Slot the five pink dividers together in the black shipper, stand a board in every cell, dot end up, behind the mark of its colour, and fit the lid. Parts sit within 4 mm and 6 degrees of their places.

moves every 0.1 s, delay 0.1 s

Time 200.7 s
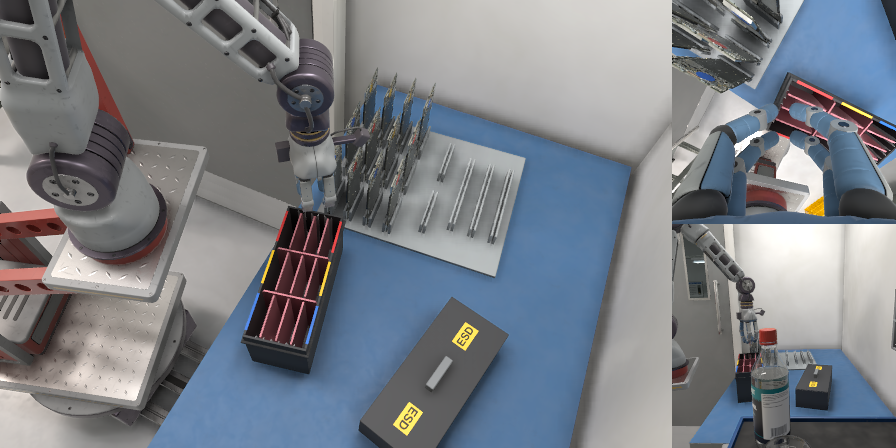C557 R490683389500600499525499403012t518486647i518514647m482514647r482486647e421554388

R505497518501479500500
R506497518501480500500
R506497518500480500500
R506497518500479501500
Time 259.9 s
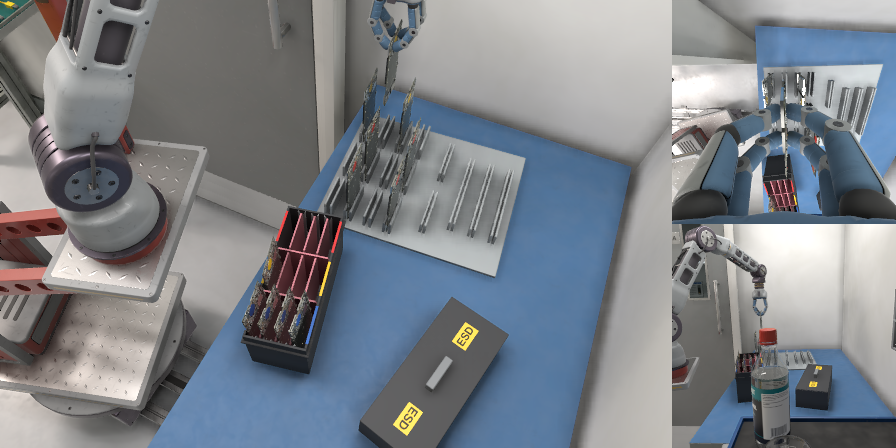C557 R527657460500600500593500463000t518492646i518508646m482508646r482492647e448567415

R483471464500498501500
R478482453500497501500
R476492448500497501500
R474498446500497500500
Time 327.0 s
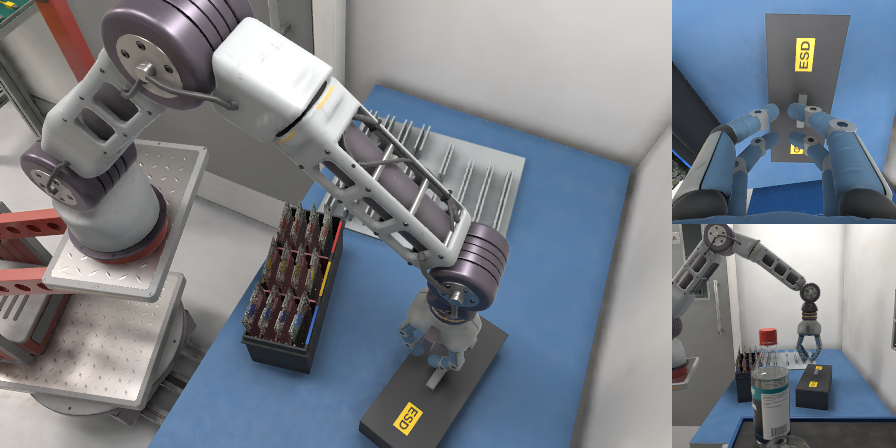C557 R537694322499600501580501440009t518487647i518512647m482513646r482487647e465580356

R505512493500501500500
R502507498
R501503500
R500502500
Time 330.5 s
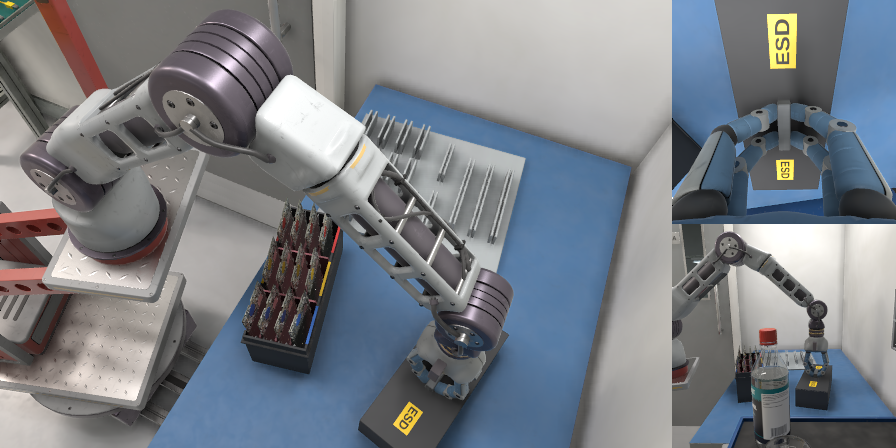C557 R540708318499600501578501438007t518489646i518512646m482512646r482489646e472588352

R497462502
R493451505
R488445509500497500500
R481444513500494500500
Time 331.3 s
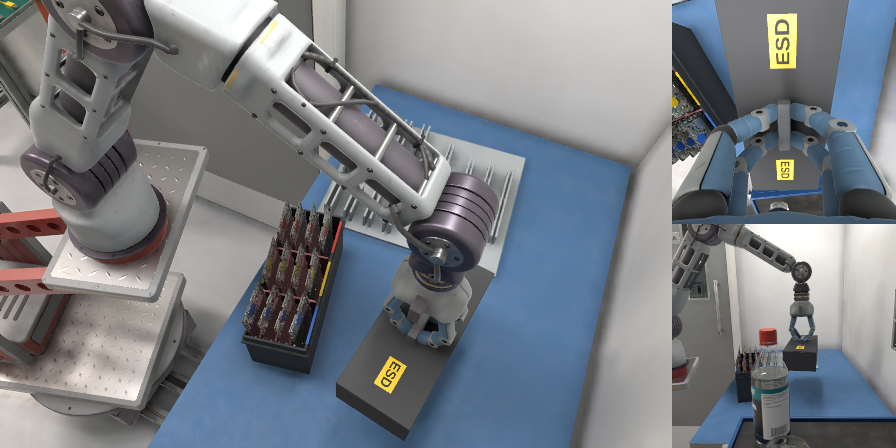C557 R527672327500600500585500447007t518489646i518512646m482512646r482489646e452569363

R454477532500490501500
R453482533501489501500
R452485533501489501500
R451486534500490500500
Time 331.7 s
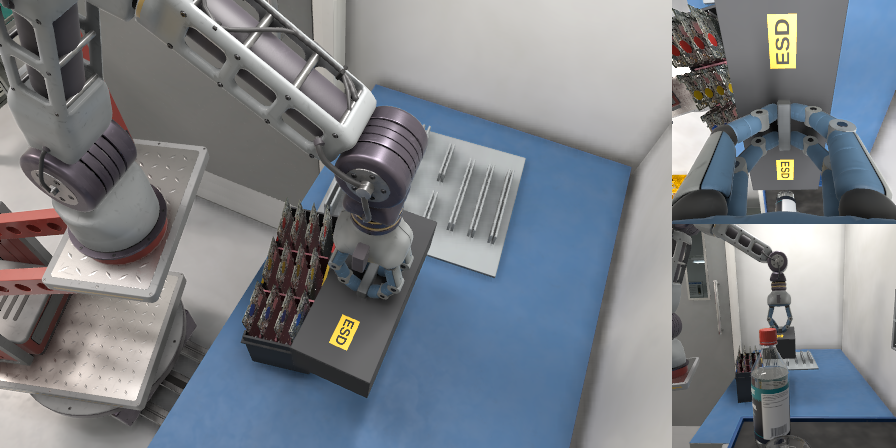C557 R508663340499600500592501460007t518489646i518512646m482512646r482489646e433558373

R451487534500491500500
R454491532500492501500
R459498529501493501500
R469506522501495501500
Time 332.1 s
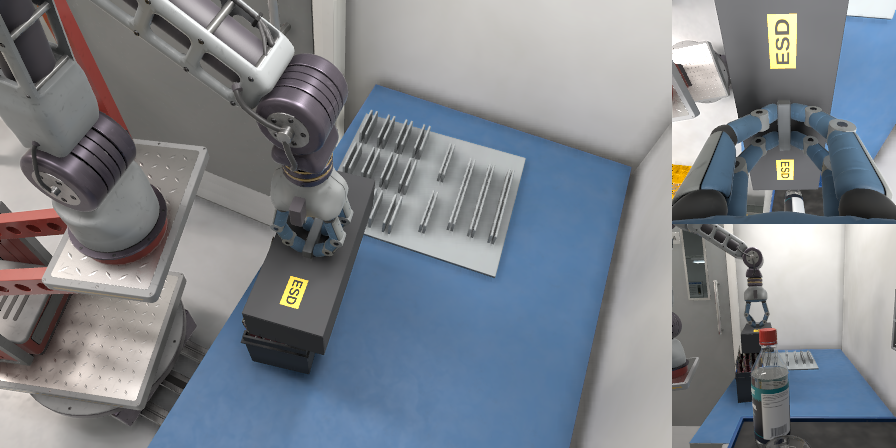C557 R489659354499600500596501472007t518489646i518512646m482512646r482489646e413552383

R481512513501497500500
R492514506
R497509502
R500505500
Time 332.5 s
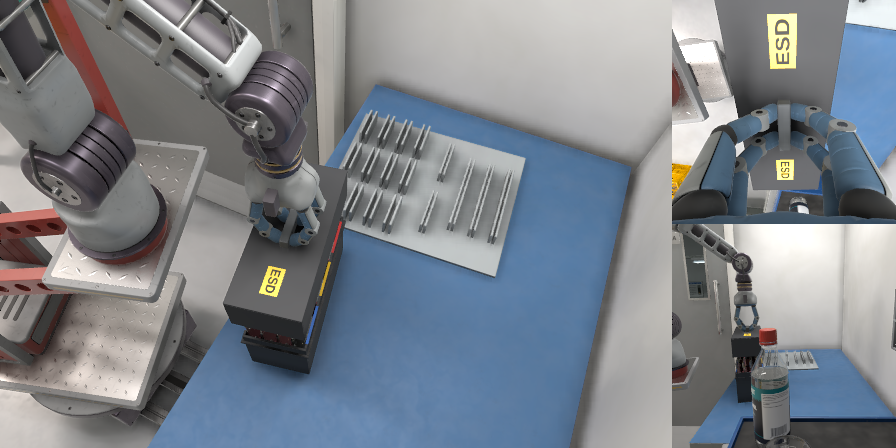C557 R482664359499600500597501476007t518489646i518512646m482512646r482489646e405552386

R500502500
R500501500
R500500500
hold
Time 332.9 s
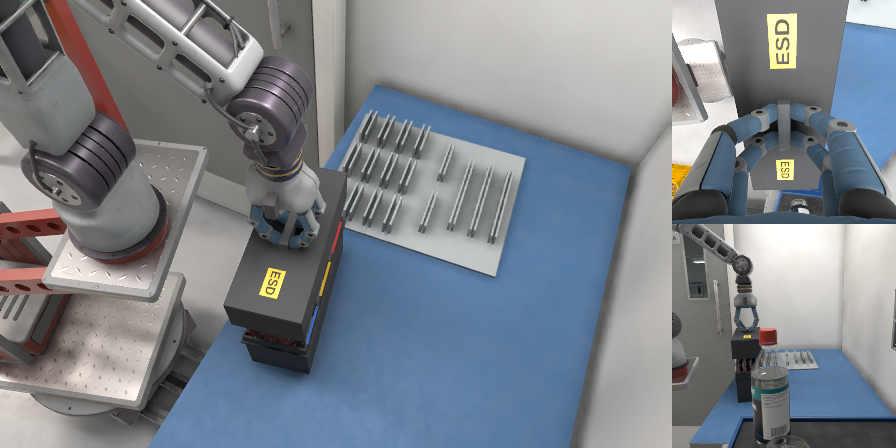C557 R482665359499600501597501476007t518489646i518512646m482512646r482489646e406552385

hold
hold
R500503500500499500500
R500507501
R500511501
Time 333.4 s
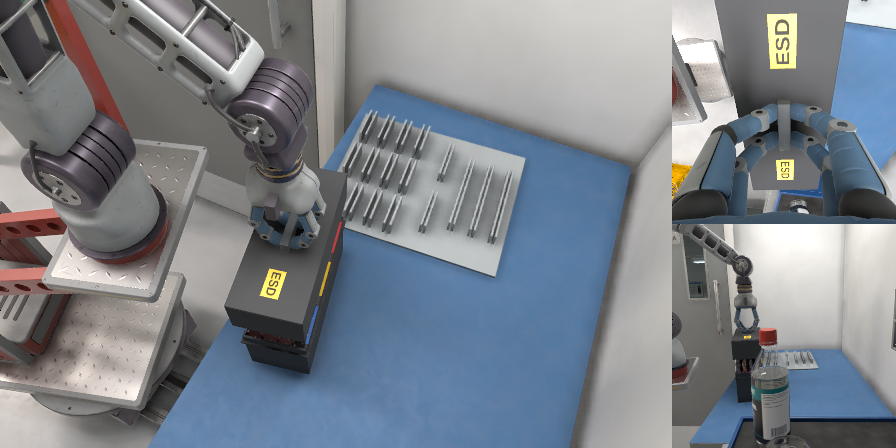C557 R482666359499600501597501477007t518489646i518512646m482512646r482489646e406552385

R500513500
R500517499
R500520500
R500517500
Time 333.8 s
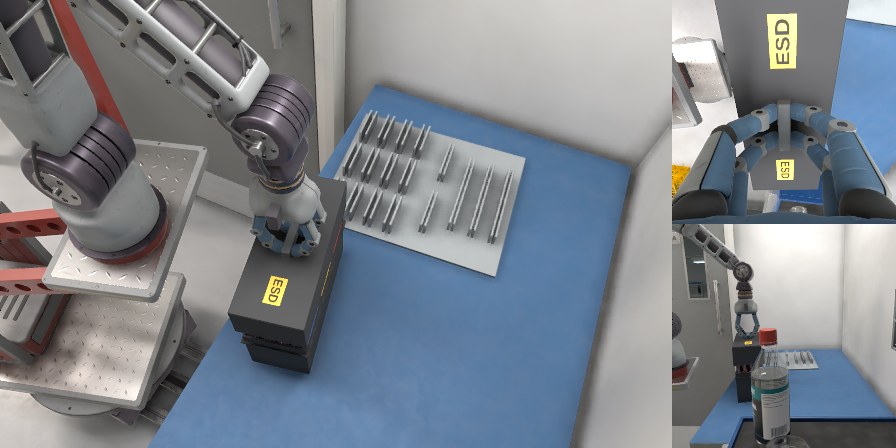C557 R482672359499600501597501477007t518489646i518512646m482512646r482489646e410552384

R500511500
R500506500
R500504500
R500502500
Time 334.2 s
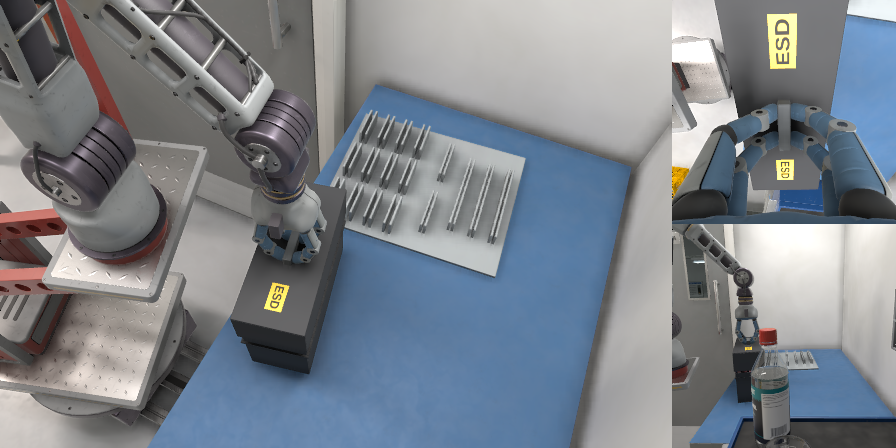C557 R482677359499600501597501477007t518489646i518512646m482512646r482489646e414553383

hold
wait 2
R500500500
R501502500499499500500
R501504500
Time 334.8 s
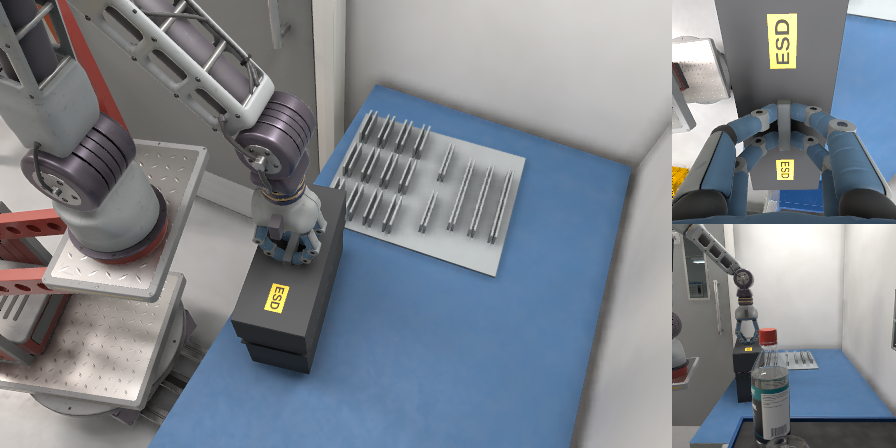C557 R482677359499600501597501477007t518489646i518512646m482512646r482489646e414553382

R500505501
R499505500
R499506501
R500507500
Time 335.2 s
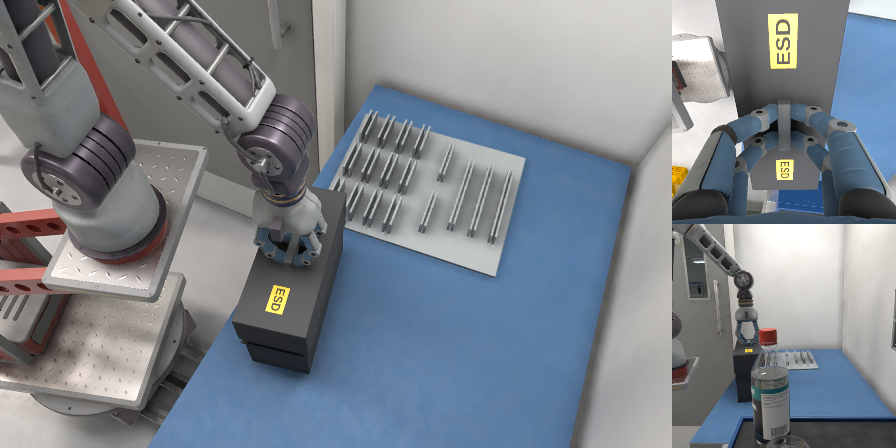C557 R482679359499600500597501478007t519489646i518512646m482512646r482489646e415553382

R500507500
R500507500
R500507500
R500507500
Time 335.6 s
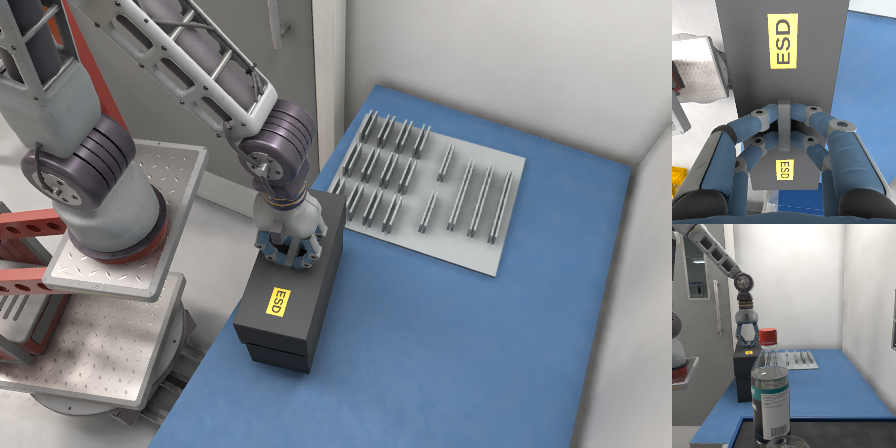C557 R482681359499600500597500477007t519489646i518512646m482512646r482489646e417553382

R500507500
R500508500
R500508500
R500511500500500500500
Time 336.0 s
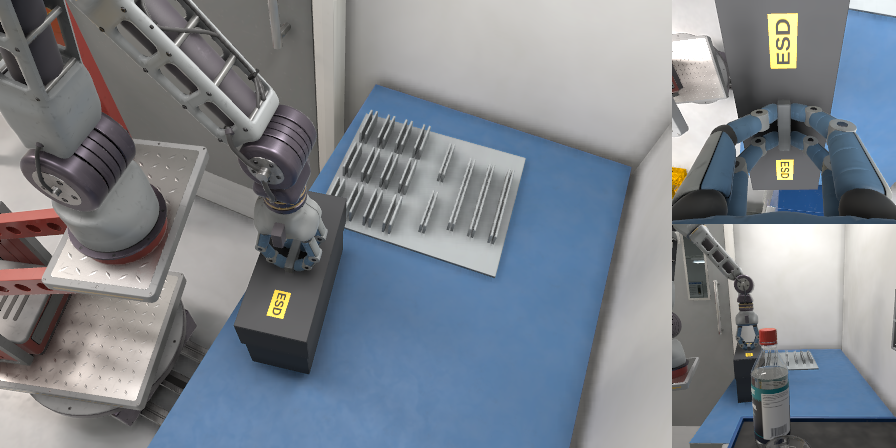C557 R482683359500600500597500477007t519489646i518512646m482512646r482489646e418553381

R500513500
R500515500
R501500500500500500500
R500500500
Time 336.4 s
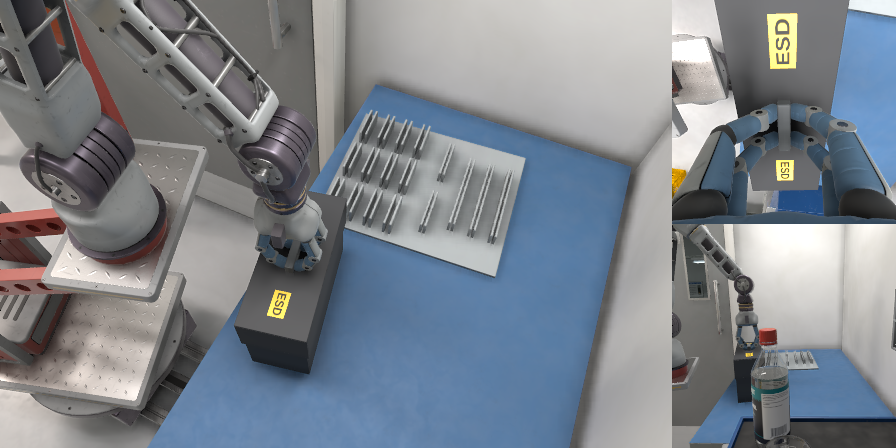C557 R482683359500600500597500477007t518489645i518512645m482512645r482489645e419553381

hold
hold
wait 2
R500500500
R500499500
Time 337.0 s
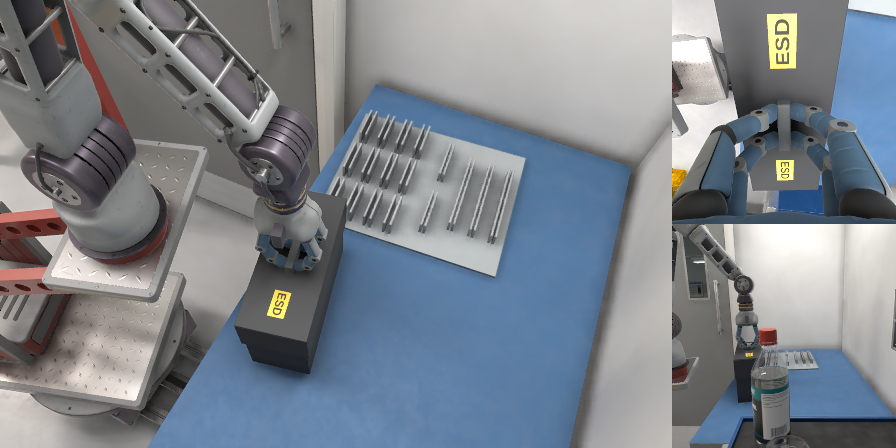C557 R482683359500600500597500477007t518489645i518512646m482512645r482489645e418553381

R500498500
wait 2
R500500500t500515493i500478489m500478489r500522489
R500501500t500501500i500499500m500499500r500501500
R500502500t500499500i500501500m500501500r500500501
Rr500499500
R500502500t500499500
R500501500i500500499m500500499r500499500
R500498500t500495500i500505500m500504500r500495500
R499494500t500489500i500510500m500510500r500490500
R499485500t500486500i500514501m500514501r500486500
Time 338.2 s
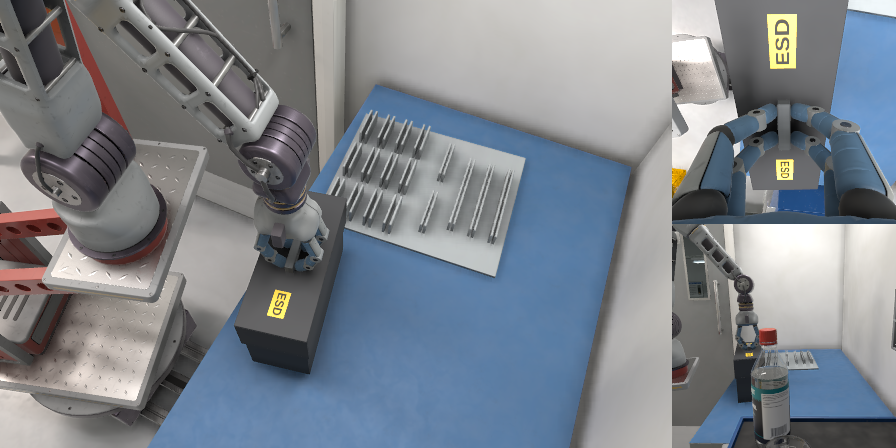C557 R482683359500600500597500477014t518485646i518515646m482515646r482485646e418553381

R499477500t500487501i500513501m500514501r500486501
R497467501t500490501i500511501m500511501r500489501
R495460502i500507500m500507500
R492460504t500497500
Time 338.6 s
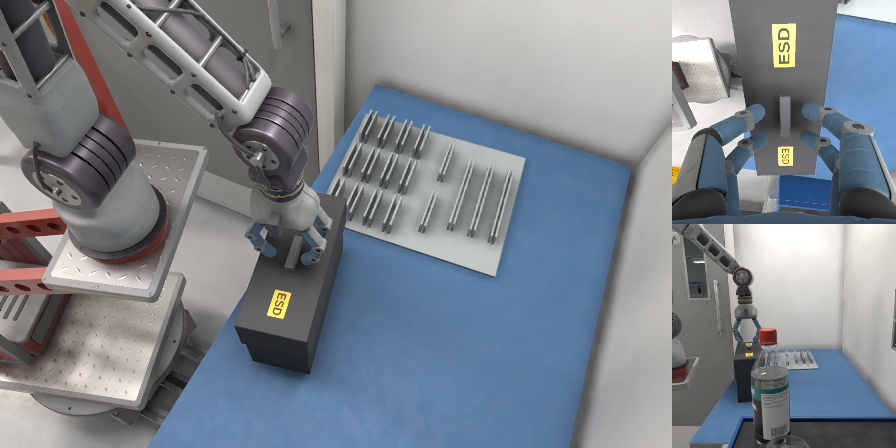C557 R482674359500600500597500477043t518470647i518529647m482529647r482471647e411552384

R491466504
R491477503
R494485502
hold
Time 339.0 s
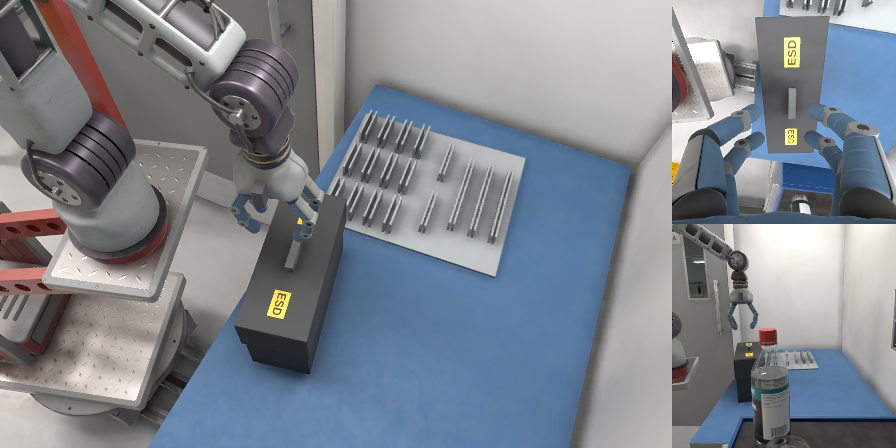C557 R478660360500600500597500477050t518467647i518533647m482533646r482468647e399552388

R499498500
hold
hold
hold
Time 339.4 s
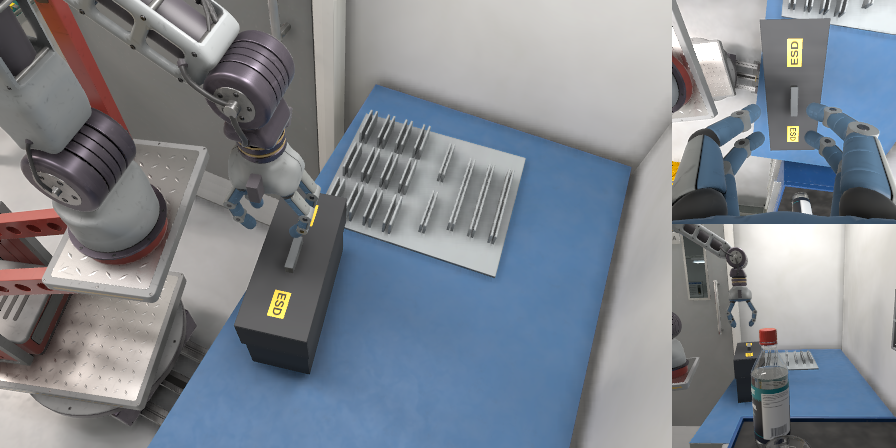C557 R477658360500600500597500477050t518467647i518533647m482533646r482468647e398552388

hold
hold
hold
hold
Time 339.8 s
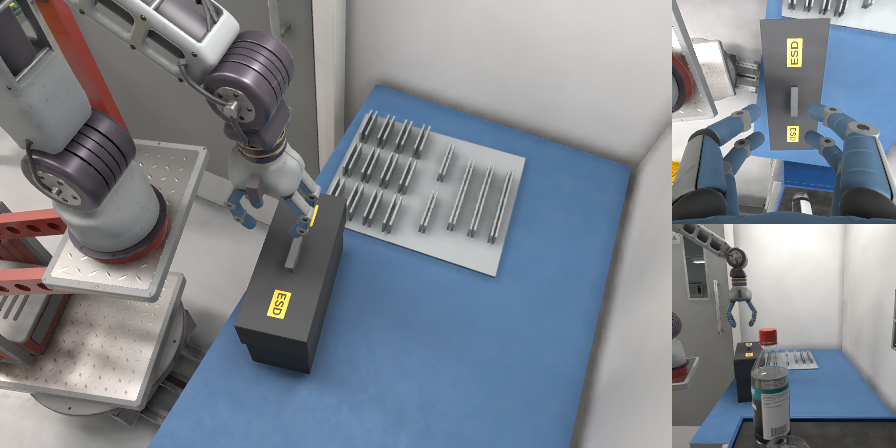C557 R477658360500600500597500477050t518467647i518533647m482533646r482468647e398552388

hold
hold
hold
hold
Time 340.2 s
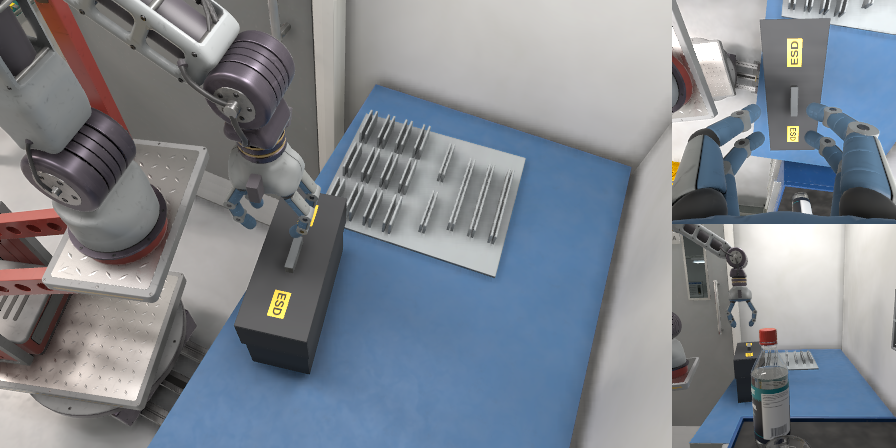C557 R477658360500600500597500477050t518467647i518533647m482533646r482468647e398552388

done
